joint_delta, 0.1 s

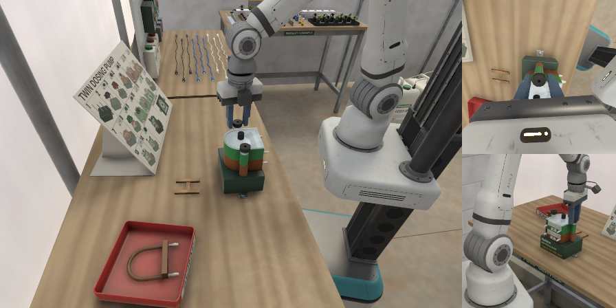R joints -23 12 117 -1 50 85, 459 169 159, 1 -1 -100, -88 -48 0, 35. Torso joints 484. Base. Camera 388 801 575, 10 -76 -64, -99 -16 3

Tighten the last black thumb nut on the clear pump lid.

R500500499500503222500 B500500500
